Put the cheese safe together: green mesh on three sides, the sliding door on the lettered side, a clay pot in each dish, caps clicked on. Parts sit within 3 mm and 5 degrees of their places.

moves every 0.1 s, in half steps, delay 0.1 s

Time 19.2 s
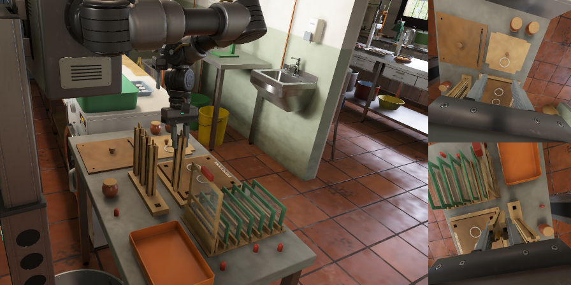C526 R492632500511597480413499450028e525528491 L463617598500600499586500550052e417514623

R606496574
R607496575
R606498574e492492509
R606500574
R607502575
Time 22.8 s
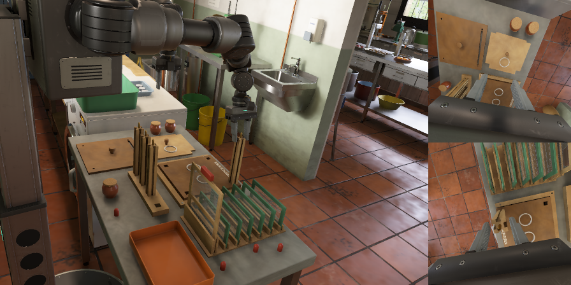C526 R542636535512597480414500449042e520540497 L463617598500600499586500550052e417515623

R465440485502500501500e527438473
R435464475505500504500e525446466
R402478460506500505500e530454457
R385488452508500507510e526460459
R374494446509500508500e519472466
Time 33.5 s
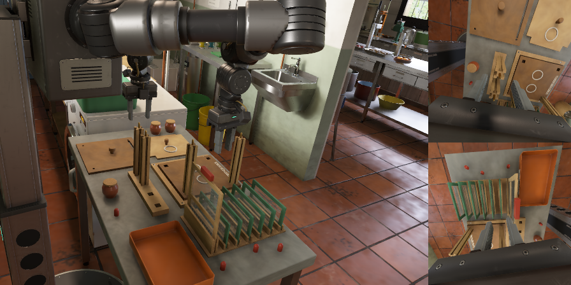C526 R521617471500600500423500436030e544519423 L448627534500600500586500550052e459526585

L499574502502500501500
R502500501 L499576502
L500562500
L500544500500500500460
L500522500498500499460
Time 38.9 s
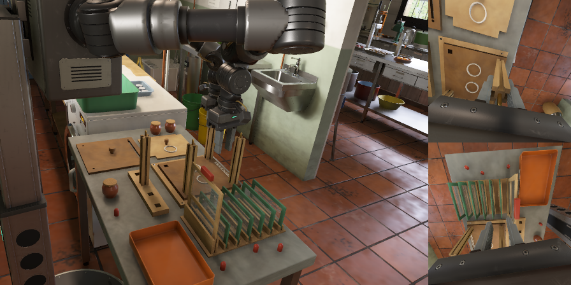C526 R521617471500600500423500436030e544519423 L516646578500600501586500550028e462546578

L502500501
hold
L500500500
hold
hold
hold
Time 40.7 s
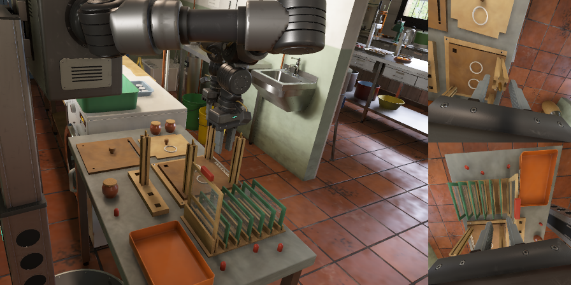C526 R522617471500600500423500436030e544519423 L517636578500600500586500550042e461540581

L470440471
L444466446
L421480423499500502510e474472541
L406488410e477482536
L403492404e486492522
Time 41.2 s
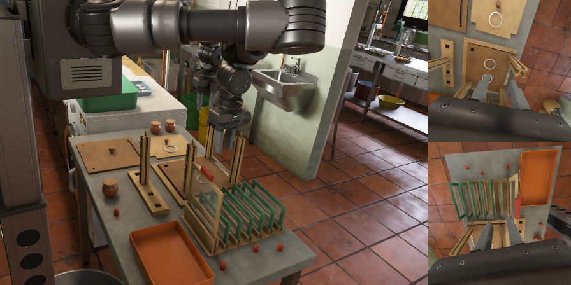C526 R522617471500600500423500436030e544519423 L504624566500600501586500550045e456529590

L404496403e496498507
L403498402
L404500403499500502500
L404498403e521504470
L403500404e532486443
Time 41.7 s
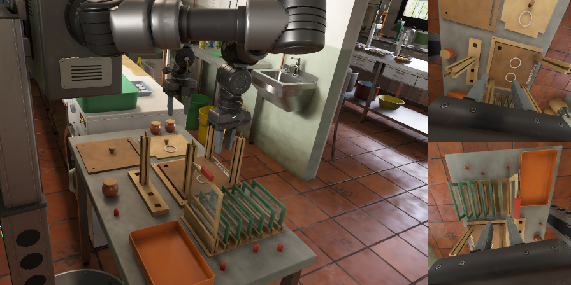C526 R522617471500600500423500436030e544519423 L479623541501600500586499550052e455528591

L401504403e539486428
L412510412
L427518428
L453522456
L479518482
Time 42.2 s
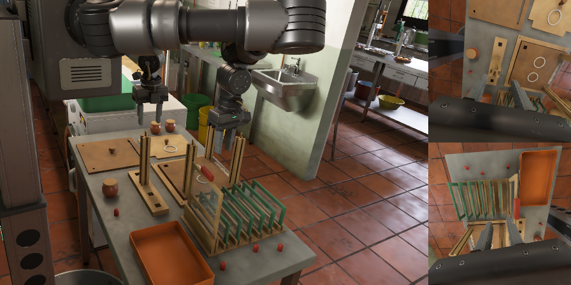C526 R521617471500600500423500436030e544519423 L458625520500600500586500550052e464529575

hold
L499504502
hold
hold
L501500498
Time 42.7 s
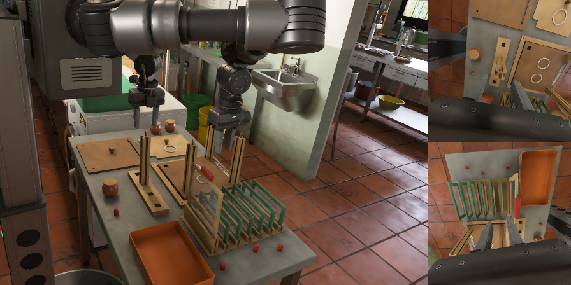C526 R522617471500600500423500436030e544519423 L457627519500600500586500550052e465531573

L500506500
L500526500
L499550502
L500570503
L500576503
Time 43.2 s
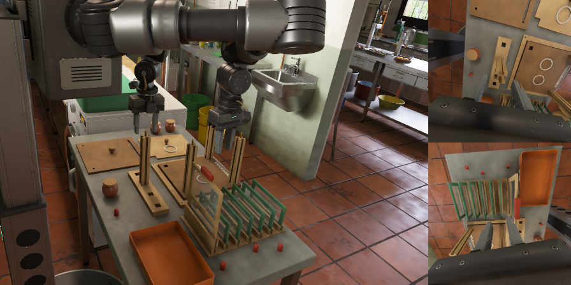C526 R521617471500600500423500436030e544519423 L457632519499600500586500550052e465536572

L499566502
L499548502500500500460
L500526500501500498460
L500510500501500498460
L500502500500500500460
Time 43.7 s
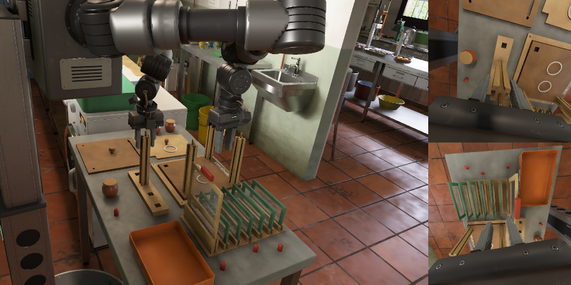C526 R522617471500600500423500436030e544519423 L457647519500600500586500550034e464549572

hold
hold
hold
hold
L498478499e505476497
L500456503e507454501
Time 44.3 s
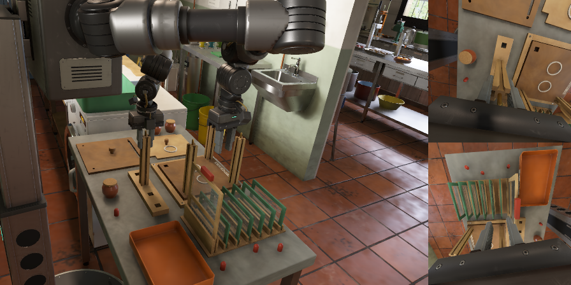C526 R522617471500600500423500436030e544519423 L457647519499600500586500550028e463550572

L511448523
L523454549
L537462580
L548472600
L553480610
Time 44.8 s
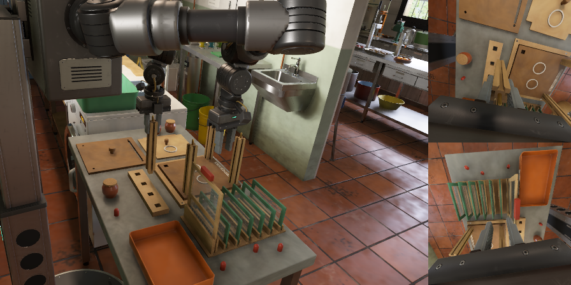C526 R522617471500600500423500436030e544519423 L462635531499600500586501550028e461538581

L553486607
L541500587501500498500
L530510560e478496531
L513514530
L506510511
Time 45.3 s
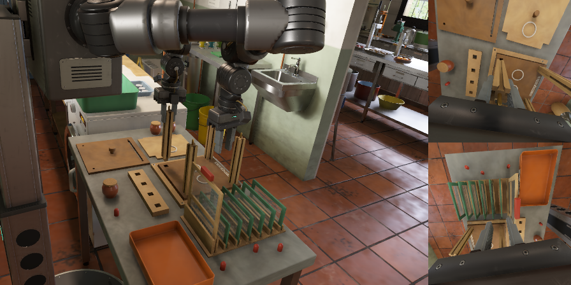C526 R521617471500600500423500436030e544519423 L473635553500600500586500550028e450533598

hold
hold
hold
L500516500
L500530500
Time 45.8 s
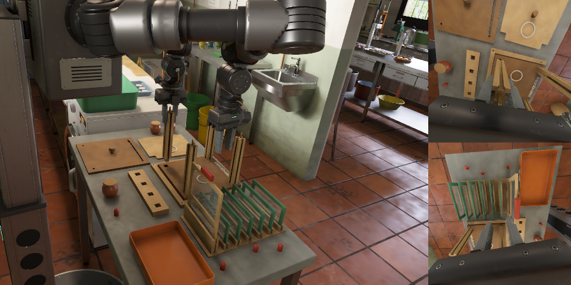C526 R522617471500600500423500436030e544519423 L473636553500600500586500550028e450534599

L500532500
L500526500
L500524500
L498524499
L498520499
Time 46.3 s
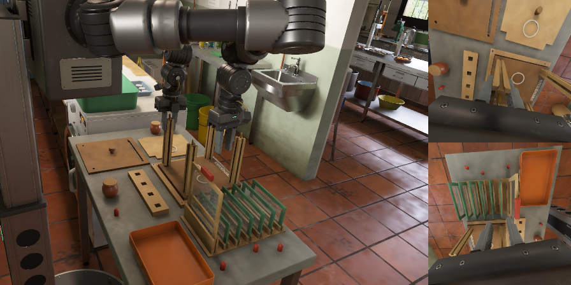C526 R522617471500600500423500436030e544519423 L473643553500600500586500550028e450540598

L500514500
hold
hold
hold
L500500500
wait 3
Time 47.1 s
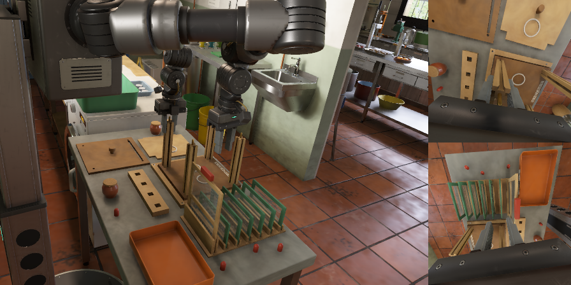C526 R522617471500600500423500436030e544519423 L474646553500600500586500550028e450542598

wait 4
L500500500500500500514
hold
hold
hold
L500494500
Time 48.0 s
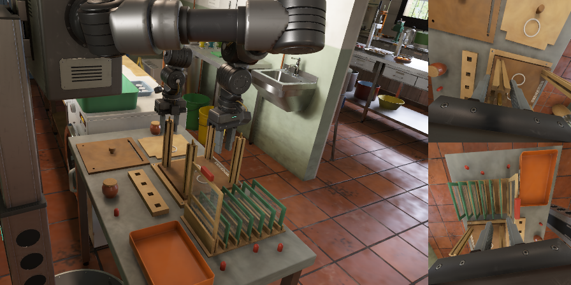C526 R522617471500600500423500436030e544519423 L474646553500600500586500550042e450542598

L498468499
L498438499
L500414500
L498410509500502500500
L492432533500508500500
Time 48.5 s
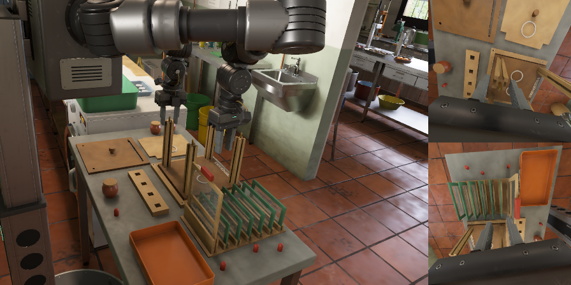C526 R522617471500600500423500436030e544519423 L473635553500600500586500550042e450534599

L482466564500514500538e457460543
L473506598499522502500
L468536618499528502500
L464552626500532500500
L464558623500536500500e426526557
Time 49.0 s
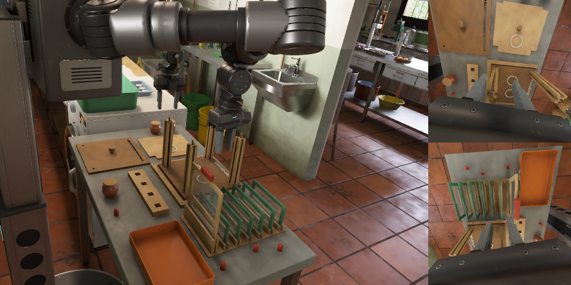C526 R522617471500600500423500436030e544519423 L469629571499600500593500537061e437527612

L465560619500538500500e426536552
Re500502500 L467560617501540498500e422546546
L465562619501540498500e422554541
L466560621501540498500e427550532
L464562620500538500500e438548523
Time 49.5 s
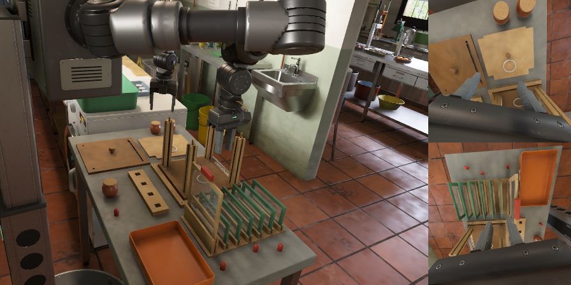C526 R522617471500600500423500436030e544519423 L460644602500600500600500504080e417537625

L467564617500536500500e448546513
L468572613501534498500e472548505
L473574604501532498500
L479578582501526498500
L487572555501518498500e506560484
